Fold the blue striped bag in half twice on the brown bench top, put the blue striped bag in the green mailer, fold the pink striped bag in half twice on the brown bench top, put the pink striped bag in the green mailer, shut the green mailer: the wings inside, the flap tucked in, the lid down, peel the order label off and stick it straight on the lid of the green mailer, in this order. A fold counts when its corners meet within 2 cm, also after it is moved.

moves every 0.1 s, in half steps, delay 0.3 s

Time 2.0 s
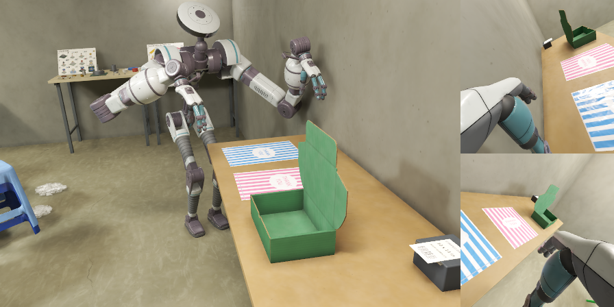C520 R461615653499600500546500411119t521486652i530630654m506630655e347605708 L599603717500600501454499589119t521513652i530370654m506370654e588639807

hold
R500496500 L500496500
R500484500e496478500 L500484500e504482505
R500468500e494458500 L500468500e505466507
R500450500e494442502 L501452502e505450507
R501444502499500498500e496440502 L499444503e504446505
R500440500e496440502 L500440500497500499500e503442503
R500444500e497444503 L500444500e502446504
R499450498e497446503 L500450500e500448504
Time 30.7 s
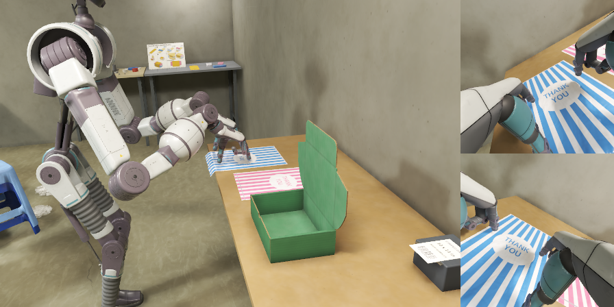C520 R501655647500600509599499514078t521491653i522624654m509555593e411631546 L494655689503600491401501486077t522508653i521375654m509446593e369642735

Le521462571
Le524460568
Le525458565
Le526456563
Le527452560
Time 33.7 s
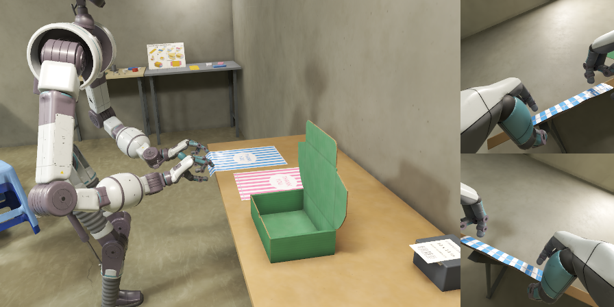C520 R472667641585542531542410506031t521523653i522593654m509555593e356636530 L464667687591542494458590494031t521477653i522407655m509446593e326629761

R500498500500500500500
R499498498
hold
hold
Lt500499500i500501500
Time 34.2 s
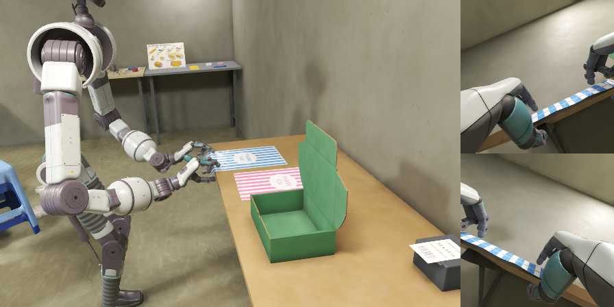C520 R477667641587536532537407505031t521522653i522593654m509555593e360637532 L469668688593537494463593494031t521477653i522407655m509446593e330630760

R498496501t500504500i500497500 L498498501t500496500i500504500
R494494500t500505500i500496500 L496494500t500495500i500505500
R493494499i500496500 L494492500t500495500i500505500
R493494499t500504500i500496500 L493494499t500495500i501505500
R493494499t500503500i501496500 L493494499t500496500i501505500
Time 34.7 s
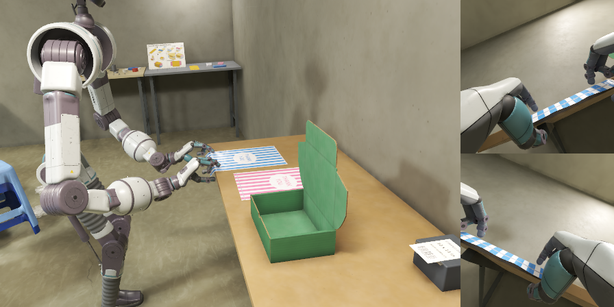C520 R477667641587537532537407505029t522524653i522592654m509555593e360637532 L469667688593537494463593494028t521476653i522409655m509446593e330630760

R493494499t500503500i501496500 L493494499t500496500i501505500
R493494499t500503500i501496500 L494492500t500496500i500505500
R494492500t500503500i500496500 L494492500t500495500i500505500
R494492500t500503500 L496492500t500495500i500505500
R496492502t500503500i500496500 L497492497t500495500i501505500
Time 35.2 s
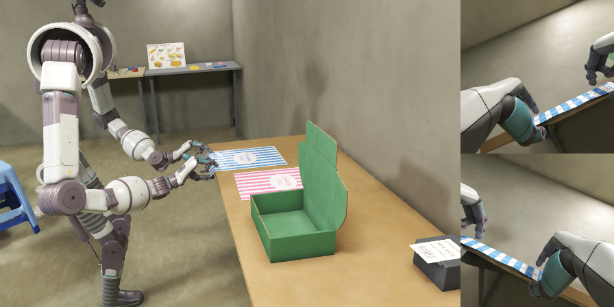C520 R475666641587537532537407505021t522529653i523586654m509555593e359636531 L468666688593537494463593494019t521470653i523416655m509446593e328629761

R498494501t499503500i500496500 L499492498t500495500i501505500
R498492501t499504500 L499492498t500495500i501505500
R498492501i500496500 L497492499t500495500i501505500
R498490501t500504500i500496500 L497492499t499495500i500505500
R498490501t500504500 L497492499t499495500i500505500
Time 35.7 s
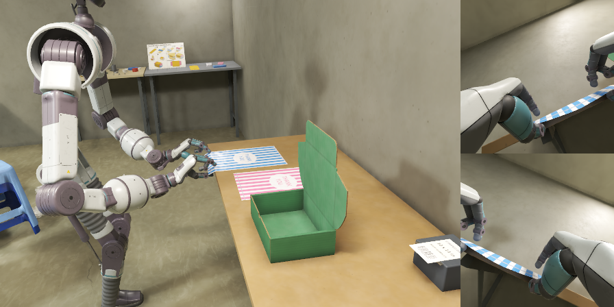C520 R474664641587537532537407505014t521533653i523580655m509555593e357636530 L467664688593537494463593494007t522462653i524424655m509446593e327629762

R498492501t500504500i500496500 L499492498t500495500i500505500
Rt500504500i500496500 Lt500495500i500505500
R500498500t500504500i500496500 L500498500t501495500i501505500
Rt500504500i500496500 Lt500495500i501506500
Rt500504500i501496500 Lt500494500i501506499
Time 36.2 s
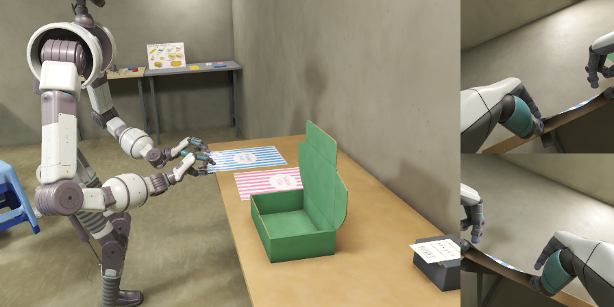C520 R473661641587537532537407505005t521539653i524575655m509555593e357636530 L466662687593537494463593494000t521455654i524431655m509446593e327628762

Rt500504500i501496500 Lt500493499
Rt500504500i501495500 Lt500494498
Rt500504500i500496500 Lt501491497i501510497m500500497
Rt500504500i500495500 Lt501491497m500501496
Rt500504500i501495499
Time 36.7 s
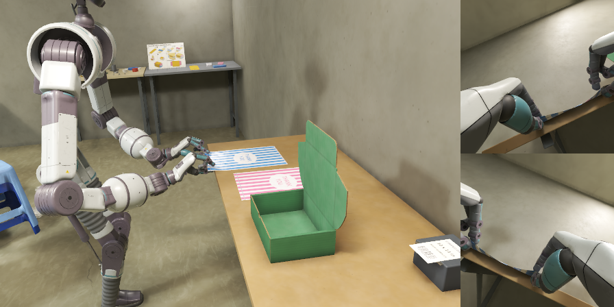C520 R473661641587537532537407505000t521544653i525570655m509555593e357636530 L466662687593537494463593494000t521452655i525433656m509446593e327628762

Rt500505500i501495499 Lm500500496
Rt500506500i501495499 Lt501489497m500500496
Rt500504499i500497499 Lm500500496
Rt500508497i501491497m500500497 Lm500500496
Rt500509497m500499496
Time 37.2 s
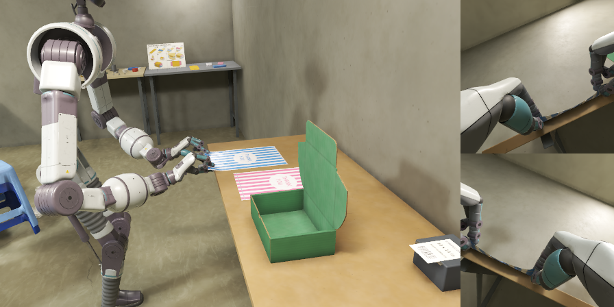C520 R473661641587537532537407505000t521547654i525566655m509555593e357636530 L466662687593537494463593494000t521453654i525434655m509447588e327628762

Lm500499497
Rm500500496 Lm500499498
Rm500500496
R502498499499500503500m500500496 L500496500501500502500m500499499
R507488501499500509500m500500496 L507488501499500509500
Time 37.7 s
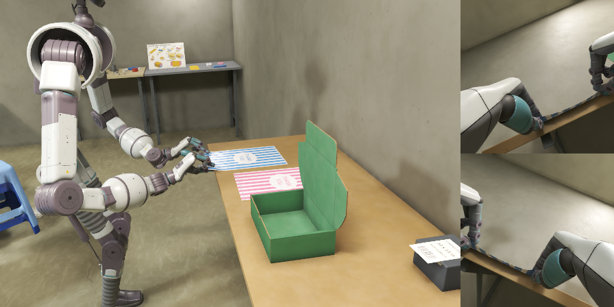C520 R473661641587537532537407505000t521548654i525566655m509554590e357636530 L466662687593537494463593494000t521453654i525434655m509446583e327628762

R513476501499500518500m500500496 L514476503499500518500
R520460502496502528500t501508497 L521460504496500528500
R529450501494502533500m500501497 L524450505494500533500
R532446504496500532500 L526448505494502533500
R526452506496498532500e534498493 L528454504496502532500
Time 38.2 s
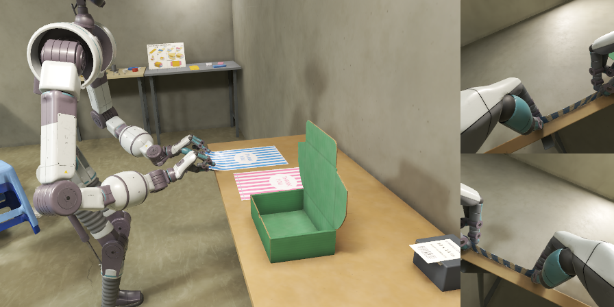C520 R474660641585542532543410506000t521547654i525565655m509554583e355636529 L467660688590542494457590494000t521453654i525434655m509445581e326628763

R531450507497500534500e591484465 L534450503496500532500e559478543
R539448506496500536500e623474458 L538450504495500535500e587468555
R544450506494500537500e630470468 L545448505494500537500
R547448509494498539500e629470483 L548450506494502539500
R550448510494498539500e633470497 L553448508494502539500
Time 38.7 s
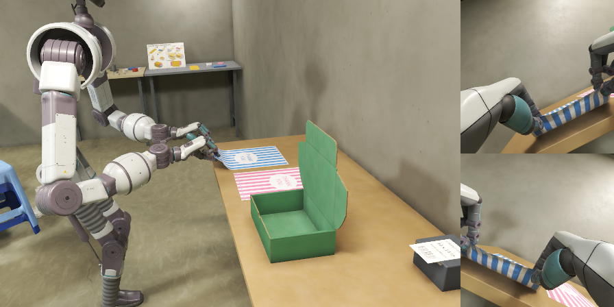C520 R482647642568568529568427509000t521547654i525564655m509555581e366634528 L475647689573567491432573490000t521453654i525434655m509445581e334623771

R556450509495498541500e631470509 L557452507495500541500
R562452509494498539500e629468520 L564452508495500541500
R569454510496500538500e627464530 L568454509494502539500
R574460511494500539500e622464538 L574460511494502539500
R576462512495500541500e617462547 L576464512494500539500
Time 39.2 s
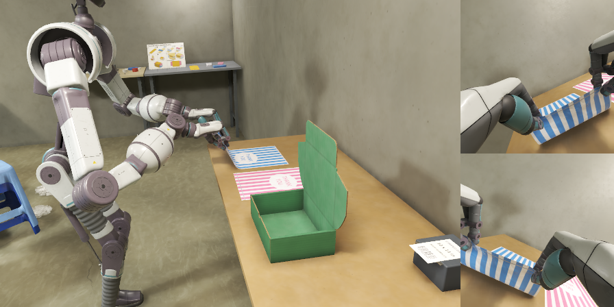C520 R492637644545586525586451512000t521547654i525564655m509555581e392629527 L485637690551585488414549487000t521453654i525434655m509445581e357615779

R581472512494498539500e607462551 L583474511494500539500
R585488512496498538500e599462557 L587490512494500539500
R590506513496500538500e588464561 L591508510494500537500
R591520512496500536500 L591520512493500535500
R590534513495500535500 L590534513495500535500
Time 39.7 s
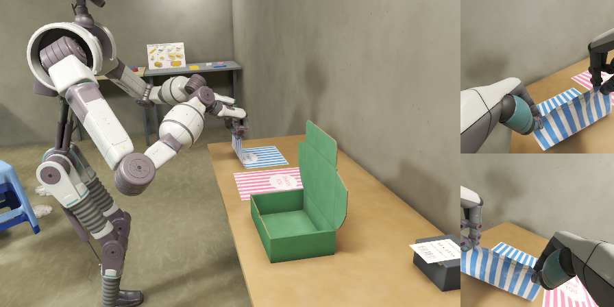C520 R512628647511597520598486514000t521547654i525565655m509555581e426618540 L505628693516597484402514486000t521452654i525434655m509445581e392605777

R585548512495500535500 L587548512495500535500
R581556512497500534500t501509498 L582556510497500534500
R576562510497500534500 L577562509497500534500
R571568510494502533500 L571568510497498534500
R568570509494502533500 L567572511497498534500
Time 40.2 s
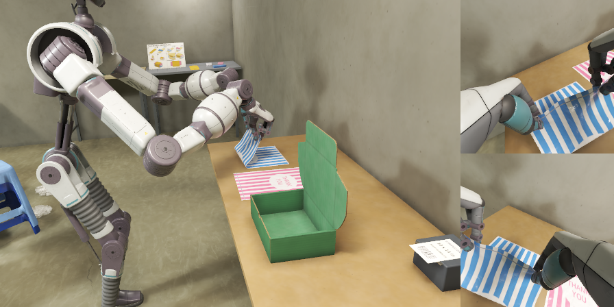C520 R533635650479596516597519514000t521548654i525565655m509555581e444609558 L526636696484596478403481487000t521452654i525434655m509445581e415600763

R555562508494500528500 L556564509497500529500
R542548507496500521500 L542548507498500522500
R523530503498500512500 L524528505500498511500
L508512503502498504500
R499502498
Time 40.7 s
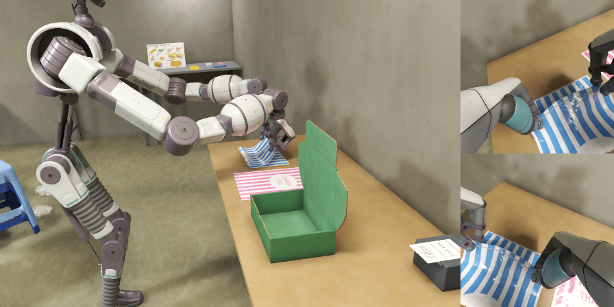C520 R548651652451586512587547513000t521549654i525566655m509555581e457599579 L541652698457586474413453489000t521452654i525434655m509445581e434595744

Rt501506498i501493498m500500501
Ri501494498m500499503 L500500500
hold
Rm500500503
Rm500500502
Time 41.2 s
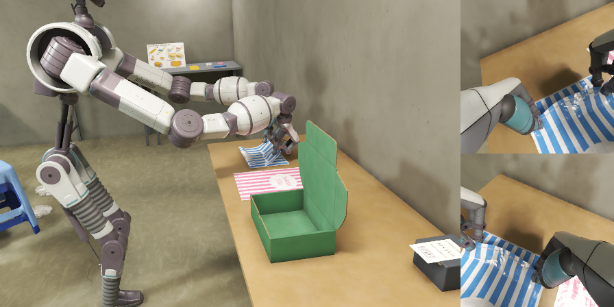C520 R549653652449585512586550513000t520548654i525566655m509555581e458598581 L543654698454585474414450488000t521452654i525434655m509445581e435594742

R500500500 L500500500
hold
hold
hold
R502502499 L503500501
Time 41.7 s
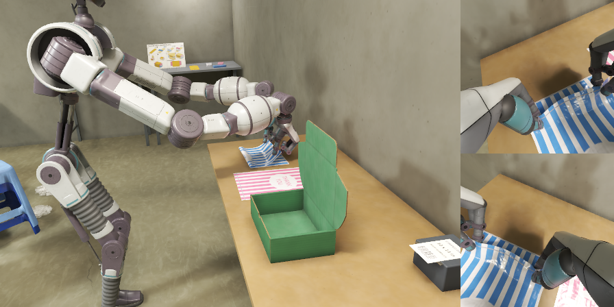C520 R550654652449585512586550512000t520549654i525566655m509555585e458598581 L543654698454585474414450487000t521452654i525434655m509445581e436594742

R513504501499500503500 L512502502498500501500
R524506501500498504500 L522506502499498503500
R532506504500498504500 L529508501500498504500
R529510501500498504500 L526510500500498504500
R519506503 L517506499
hold
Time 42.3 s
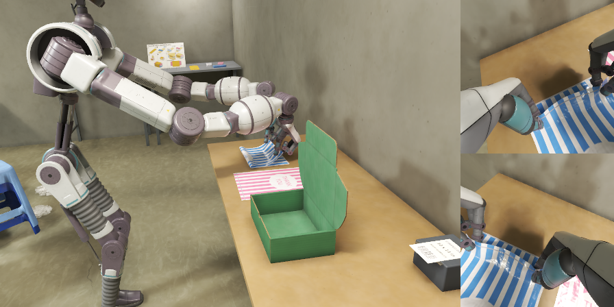C520 R553654652447584512585552513000t520549654i525566655m509554585e461594586 L546655699453584473415449487000t521452654i525434655m509445581e439592738

R500498500
hold
hold
hold
hold
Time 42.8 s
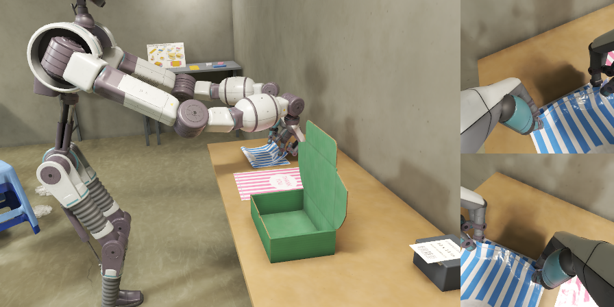C520 R556655652445583511584553513000t520549654i525566655m509554585e463591589 L549656699452583473416447487000t521452654i525434655m509445581e441591736

hold
R503496501499500503500t501505499m500500501 L503496501499500503500t501491497i501508497
R505494502t501497500i500503500m500500503 L504494500500500504500t500507501i499492502m500500503
R508492503500500504500t501482501i498518501m500500506 L509492501500500504500t500533502i498472503m500500507
R509492501t501474500i497526500m500500507 L509490501t501549499i497450499m500499509
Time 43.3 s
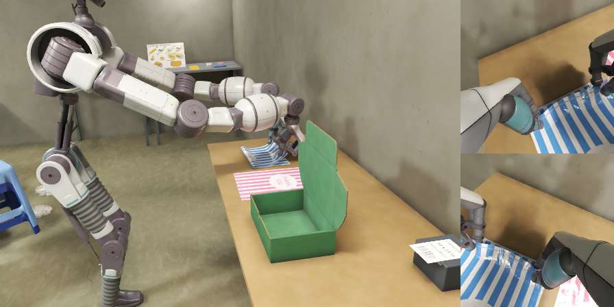C520 R556655652446583511584553513000t520549654i525566655m509554585e463591589 L549656699452583473416447487000t521452654i525434655m509445581e441591736

R513476501500500496500i497524499 L512476502501500497500t501543498i498458498m500500508
R515458500501500487500t500487499 L515458500504500488500i499473496m500501505
R509446496503500475500 L513446499505500476500m500501503
R496442491504500468500e475542417 L506446493507500469500
R469450478505500465500e456560393 L487460479509502468500e458526556
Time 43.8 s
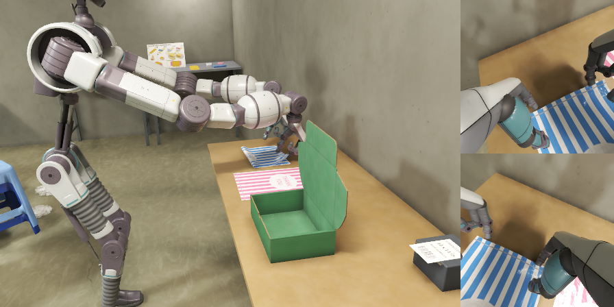C520 R558653653444582511583554513024t521527654i522589655m509554592e465588592 L551653699450582473417446487054t522493655i522392657m509445590e444588734

R442462465506500467500e440568380 L471480462511502474500
R422476452505502470500 L460496451511502478500
R414482449506502474500 L459506448511502480500
R410486450505500476500 L457508448512502482500
R411486452505500474500 L457508448511502485500
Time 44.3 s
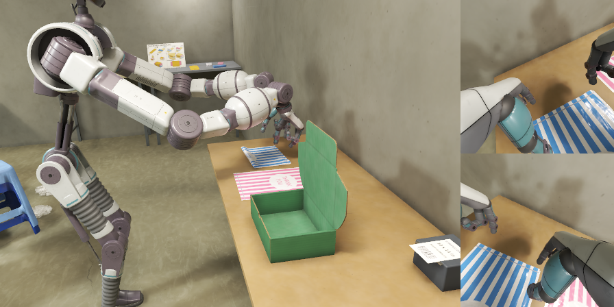C520 R553640648470594514595528515031t521522653i522594654m509554593e453602565 L550643694472594481406469484068t522503653i522382654m509446593e434594746

R411488452505500474500 L455508449511502485500
R412490450505500476500 L456508451513502484500
R415488451505500476500e412518407 L457508448513502484500
R418490454503500477500e414510412 L460508451511502485500
R435492462503500481500 L467508462510502487500
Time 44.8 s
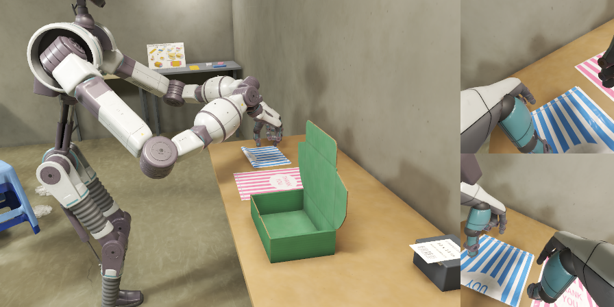C520 R534636637492598518599506514031t521522653i522594654m509554593e436612544 L541644683486599490403485483068t522503653i522382654m509446593e427600748

R453496474501500487500 L478506472507502491500
R475498487 L490504487
L498504494
hold
hold
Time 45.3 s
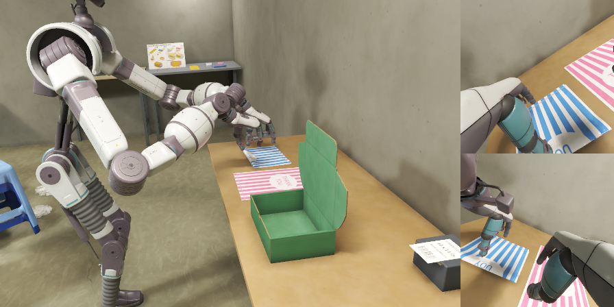C520 R517633627510597521598487514031t521522653i522594654m509554593e417615525 L533646673499600500401499484068t522503653i522382654m509446593e423605748

hold
hold
hold
R500500500 L499498503
hold
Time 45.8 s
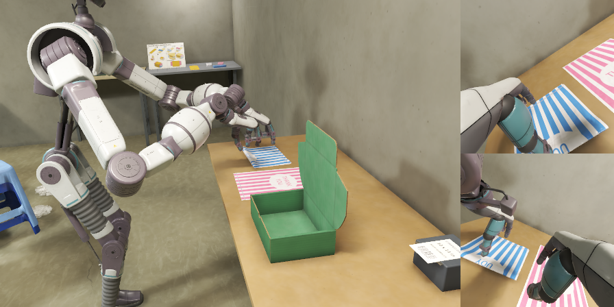C520 R516633627511597520598486514031t521522653i522594654m509554593e416615524 L532646672499600500401499484068t522503653i522382654m509446593e423606748

hold
hold
R488502496500500496500 L501512497e502498499
R474506495498500490500 L501526497500498500500e499502498
R454512493497502482500 L501542497500496500500
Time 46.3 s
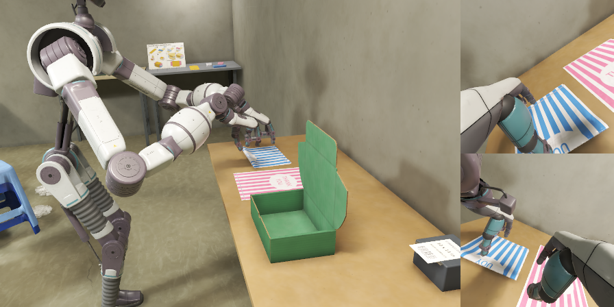C520 R516633627511597520598486514031t521522653i522594654m509554593e416615524 L532646673499600500401499484068t522503653i522382654m509446593e423606748

R442516491495502478500 L501552497
R442516491495502478500 L502550499500498500500
R454516493495502483500 L502542499
R466516497497502486500 L500534500
R476514499496502491500 L500528500
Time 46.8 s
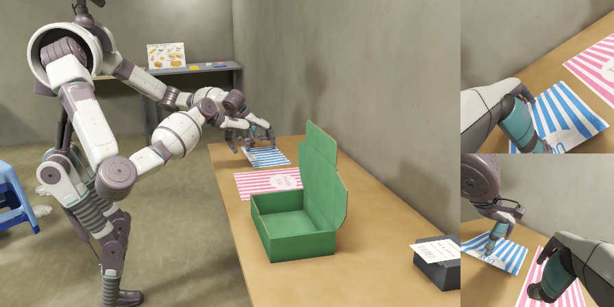C520 R509635625521596519596476514032t521522653i522594654m509554593e406617520 L533653672499600500402499483068t522503653i522382654m509446593e422607746

R487508499 L500514500
R494504500499500498500
hold
Lt499500500
hold
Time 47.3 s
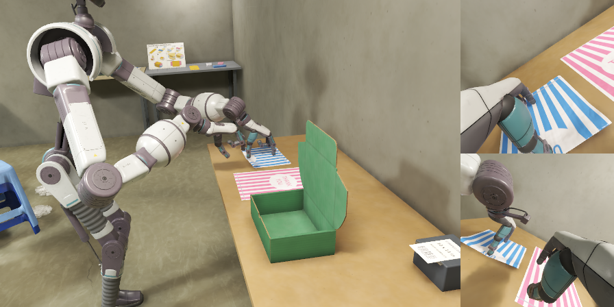C520 R501638624532594515593466514032t521522653i522594654m509554593e396621518 L533660672500600500402500482069t522503653i521382654m509446593e420610745

hold
hold
R503500501
Li500501501
R503500501 Lt500499500
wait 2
R496502502e500496496 L494508500501508502500
R490504502501500497500 L486508502501516502500
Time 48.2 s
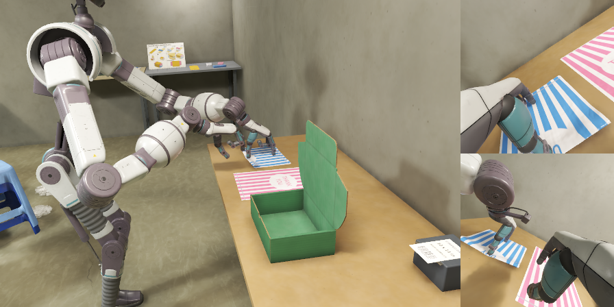C520 R501638624532593515593466514032t521522653i522594654m509554593e396621518 L533660672500600500402500482068t521502653i521382655m509446593e420610745

R482504503500500496500 L477508501501526502500i501501500
R476506505500500496500 L470508501501534502500
R474506506500500496500 L466508501500538500500e482484546
R476508505500500496500 L466508501498538501500i501502500
R476508505500500496500 L468508500498540501500t499501500
